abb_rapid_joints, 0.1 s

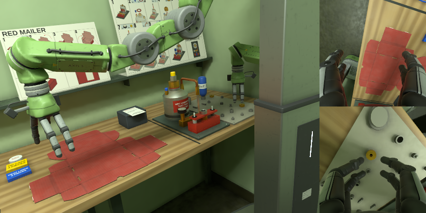R joints -12 -30 29 100 138 123 8, 331 -142 48, 0 1 -100, -78 62 1, 36, tips 18 -26 147, 18 25 147, -18 25 147, -18 -25 147. L joints 91 35 24 42 135 127 -112, 73 763 179, 0 0 -100, 92 40 0, 126, tips 18 74 147, 18 -74 147, -18 -74 147, -18 74 147. Torso joints 823. Base. Camera -633 701 458, 88 -35 -31, -41 -91 -12
T_ROB_R: MoveAbsJ [-11.8,-29.9,29.3,99.8,137.7,123.2,7.6], vmax, fine, tool0;
T_ROB_R: g_MoveTo 35.6;
T_ROB_R: Set_thumb [18.4,-26.1,146.9];
T_ROB_R: Set_index [18.4,25.5,146.8];
T_ROB_R: Set_middle [-18.4,25.3,146.6];
T_ROB_R: Set_ring [-18.4,-25.4,146.6];
T_ROB_L: MoveAbsJ [90.8,34.6,24.4,42.4,135.1,126.7,-112.4], vmax, fine, tool0;
T_ROB_L: g_MoveTo 126.1;
T_ROB_L: Set_thumb [18.4,74.0,146.6];
T_ROB_L: Set_index [18.4,-74.1,146.5];
T_ROB_L: Set_middle [-18.4,-74.1,146.5];
T_ROB_L: Set_ring [-18.4,74.1,146.5];
Set_torso [822.9];
Set_base [0.0,0.0,0.0];

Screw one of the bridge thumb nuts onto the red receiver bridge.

T_ROB_R: MoveAbsJ [-11.6,-29.3,27.9,99.2,138.5,120.7,9.6], vmax, fine, tool0;
T_ROB_R: g_MoveTo 35.8;
T_ROB_R: Set_thumb [18.4,-26.2,147.3];
T_ROB_R: Set_index [18.4,25.9,147.0];
T_ROB_R: Set_middle [-18.4,25.7,146.7];
T_ROB_R: Set_ring [-18.4,-25.8,146.7];
